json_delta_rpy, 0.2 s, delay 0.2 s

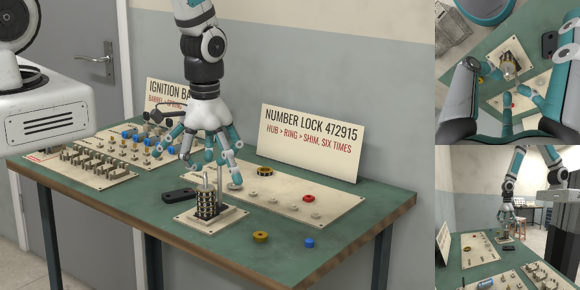R 458 16 118, 1 0 -100, 98 19 0, 37, tips 0 -26 133, 111 -36 131, 16 22 133, -16 22 133, -110 -36 132. Base. Camera -225 -894 593, 58 74 -35, 78 -62 -1

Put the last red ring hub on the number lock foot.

{"arm": {"position": {"x": 36.5, "y": -14.7, "z": 0.4}, "rotation": {"roll": -0.1, "pitch": -0.2, "yaw": 7.8}, "grip": 0.19, "thumb": {"thumb_x": 0.0, "thumb_y": -0.3, "thumb_z": -0.2}, "index": {"index_x": 0.6, "index_y": -0.4, "index_z": -0.4}, "middle": {"middle_x": -0.4, "middle_y": -2.1, "middle_z": 0.9}, "ring": {"ring_x": 1.3, "ring_y": -1.6, "ring_z": 0.7}, "little": {"little_x": -0.6, "little_y": 0.2, "little_z": 0.4}}}
